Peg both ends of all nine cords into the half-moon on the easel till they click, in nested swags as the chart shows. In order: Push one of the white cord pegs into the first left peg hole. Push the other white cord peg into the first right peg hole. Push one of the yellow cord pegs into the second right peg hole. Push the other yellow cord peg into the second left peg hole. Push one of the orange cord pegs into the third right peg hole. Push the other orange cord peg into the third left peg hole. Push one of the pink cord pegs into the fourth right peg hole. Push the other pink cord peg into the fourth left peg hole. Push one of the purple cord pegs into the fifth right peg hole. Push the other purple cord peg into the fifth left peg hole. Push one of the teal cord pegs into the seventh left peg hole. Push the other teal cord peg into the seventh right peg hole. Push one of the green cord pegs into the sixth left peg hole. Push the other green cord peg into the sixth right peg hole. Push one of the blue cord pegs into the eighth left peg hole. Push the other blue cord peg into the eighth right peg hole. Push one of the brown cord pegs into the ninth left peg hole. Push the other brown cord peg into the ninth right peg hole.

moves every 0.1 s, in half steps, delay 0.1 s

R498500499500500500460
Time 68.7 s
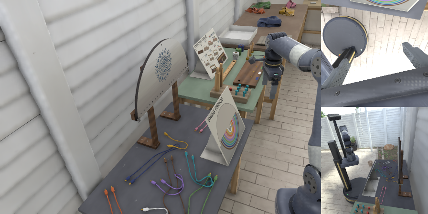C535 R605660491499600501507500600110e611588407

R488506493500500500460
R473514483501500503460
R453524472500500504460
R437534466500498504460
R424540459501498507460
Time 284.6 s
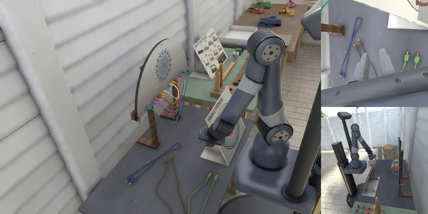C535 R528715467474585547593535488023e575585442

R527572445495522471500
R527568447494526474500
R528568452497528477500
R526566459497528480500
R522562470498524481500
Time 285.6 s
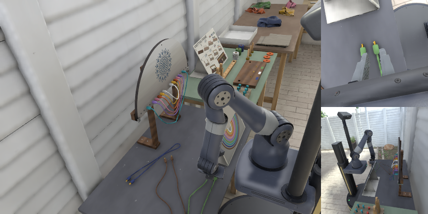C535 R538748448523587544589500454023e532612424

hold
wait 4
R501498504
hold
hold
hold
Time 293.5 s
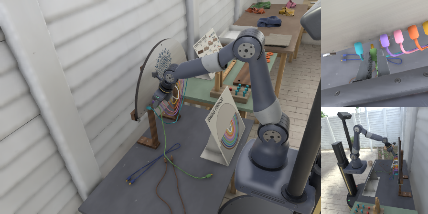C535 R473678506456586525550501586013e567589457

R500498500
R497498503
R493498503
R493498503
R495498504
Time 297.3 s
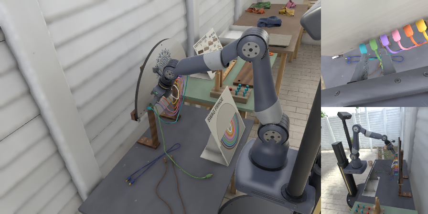C535 R475670504457586528560504580027e571587454

R565468440494536502500
R564486439494536502500
R562502440494536499500
R559516440493536498500
R553526442495536497500
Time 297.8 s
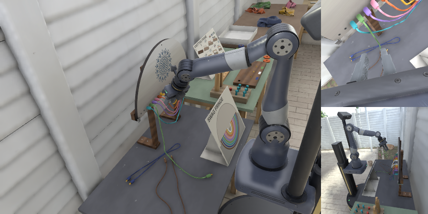C535 R492663487465586537583510556027e589583445

R550534447496536495500
R548540451496536495500
R546546455496536495500
R541550462495536494500
R536556466495536494500
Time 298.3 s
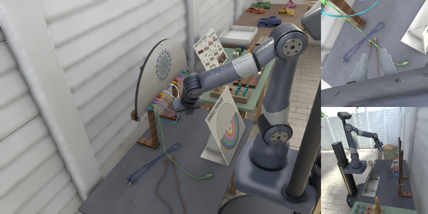C535 R506673472482589543597508524027e592583443

R535560470497536493500
R531564475497536493500
R529566479498536494500
R526568482498536494500
R523570484499534493500
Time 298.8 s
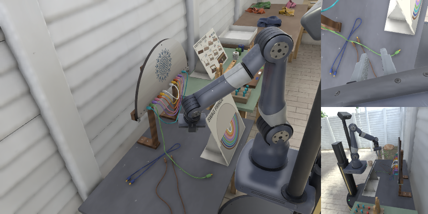C535 R514690464503590543599502490027e579585442

R523572487499534493500
R523574487499536496500
R523576484500536497500
R523578484500536497500
R523580484500536500500
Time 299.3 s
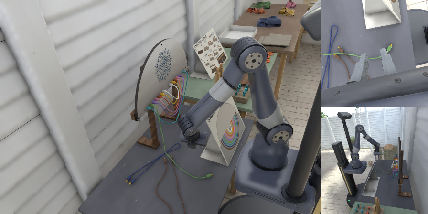C535 R521711459522590538590497457027e559591440

R523584484501536502500
R524588486501536502500
R523590487501534502500
R521584491501530504500
R518572493501526504500
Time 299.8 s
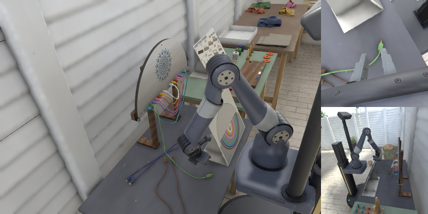C535 R527735455534589530571497429027e538604439

R514552499501518504500
R507534502500510503500
R504516502
R501504502498502501500
hold
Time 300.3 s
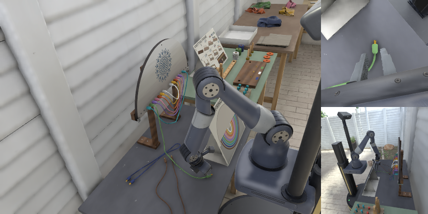C535 R529748454536590526559500419027e528613440

hold
R507510502501496502505
R509524505501490502500
R511534507500488500500
R511538507500488500500
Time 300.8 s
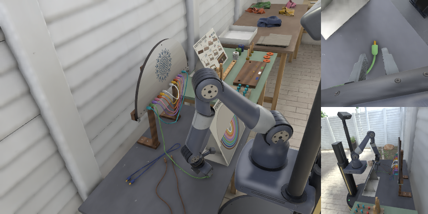C535 R530751455534590527561500421032e527615439

R512536506
R508526504
R505516503
R503508503
hold
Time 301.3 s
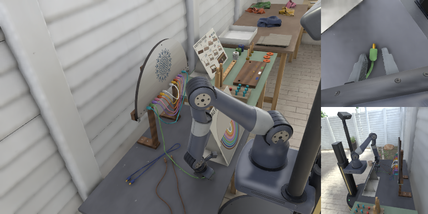C535 R532759456533590529565500424032e521622439

hold
R500500500500500500468
hold
R503498500
hold
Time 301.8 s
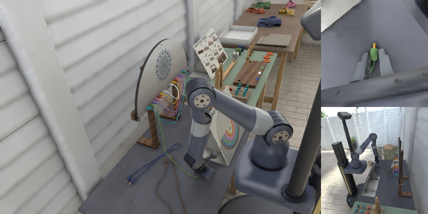C535 R532760456533590529565500424015e521623439

hold
hold
R501498502
R501484502
R501468502
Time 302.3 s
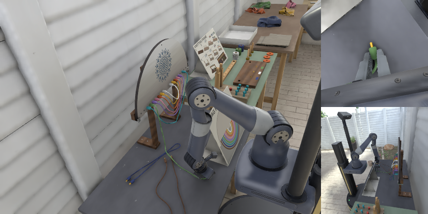C535 R532759456533590529565500424013e521622439

R503446500
R503434500
R501444502
R501468502
R501486502
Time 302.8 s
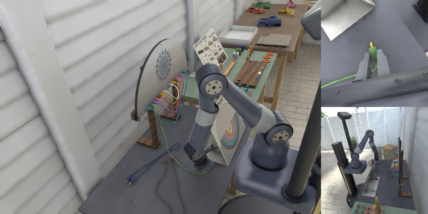C535 R532745456533590529565500424013e531610440

hold
hold
hold
hold
hold
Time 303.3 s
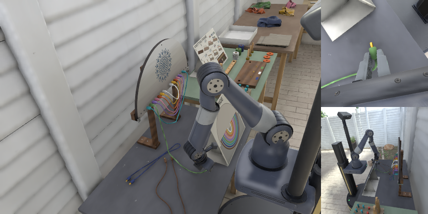C535 R532744456533590529565500424013e532609440

hold
hold
hold
hold
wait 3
R500496503500498500500
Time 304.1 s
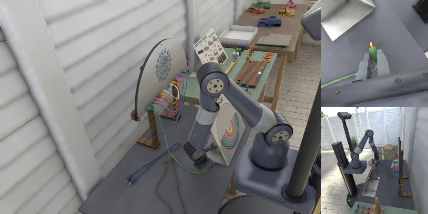C535 R532744456533590529565500424013e532609440

R494484512498494501500
R489470524497490500500
R481452541496482501500
R476438553494476502500
R472430558493472501500
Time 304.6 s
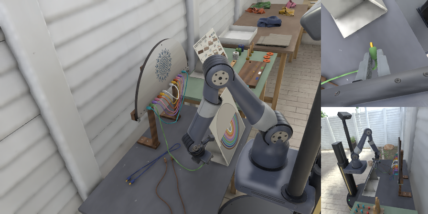C535 R529736463529591530573499432013e537604443

R469426563493468501500
R470424565494466502500
R473424565494464502500
R476426566494464502500
R480430565494464502500
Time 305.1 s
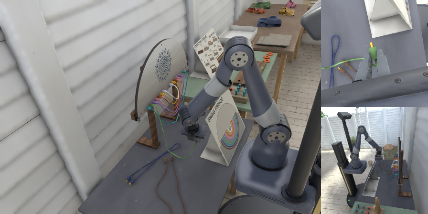C535 R521716480518594531591496458013e556593451

R486434565497464503500
R491436566497464503500
R497438567497464503500
R499438570498464504500
R502444570498464504500
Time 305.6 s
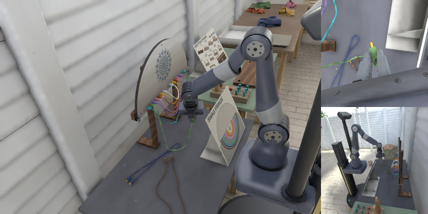C535 R518698499504595531600498491013e572587453

R505448573498462504500
R506456575501464504500
R507460576501464504500
R508464581501464504500
R509470585503464503500
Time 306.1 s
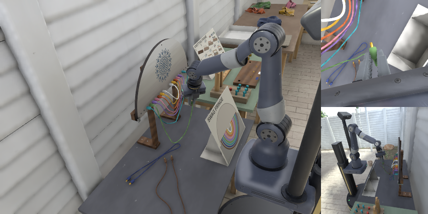C535 R520685519489595529597503525013e581585455

R510474587503462503500
R510478589504462505500
R511480591507464505500
R511482594507464505500
R510486595505464503500
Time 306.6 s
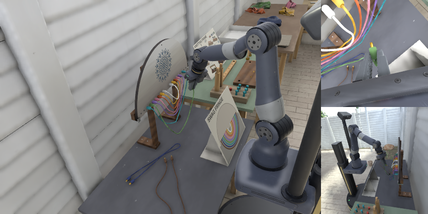C535 R523678544476593526582505557013e580587464

R510488599507464502500
R507488602508466504500
R502490601508468504500
R490498590508472504500
R479504573507476502500
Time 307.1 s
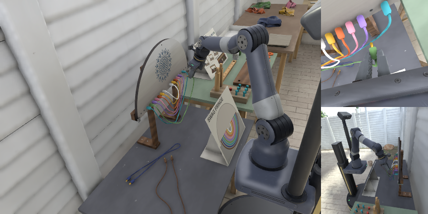C535 R525675572465591522560503580013e578594483

R476506547507482502500
R479506525504490502500
R483504511503496500500
R488504504503496500500
hold
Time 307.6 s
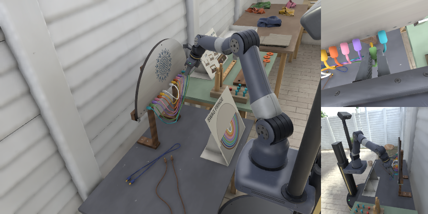C535 R519677582462590522550500587013e574601494

hold
hold
hold
hold
R500498497
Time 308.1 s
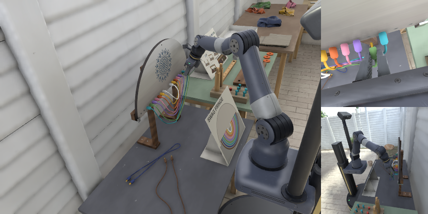C535 R519677582461590522549500587013e574602494

hold
hold
hold
hold
hold
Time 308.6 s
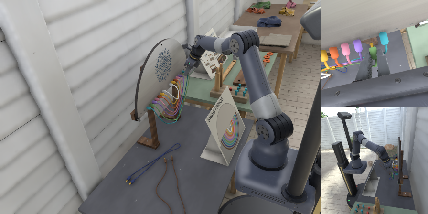C535 R519677581461590522549500587013e573602494

hold
R497498500
R496498501
R494500502
R494500502
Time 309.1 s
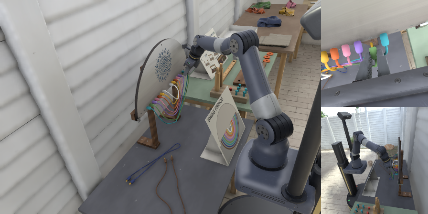C535 R518677582461590522549500587013e573602494

R494500502
R494498502
R494498502
R494498502
R496498501
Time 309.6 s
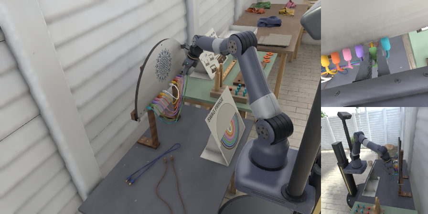C535 R516678583461590522549500587013e572603495

R496498501
R494498502
R493498503
R491498505
R489498506
